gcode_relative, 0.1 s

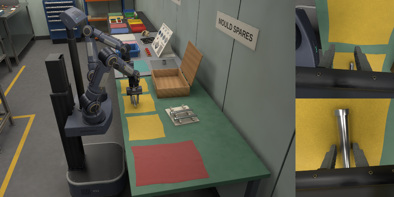R 353 -28 14, 0 0 -100, -100 -5 0, 33. L 308 173 132, 0 0 -100, 100 0 0, 40. Base. Camera 314 -1564 948, 8 86 -51, 99 -10 -2

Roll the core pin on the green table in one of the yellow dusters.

T1 G91 G1 X-0.5 Y-0.8 Z8.6
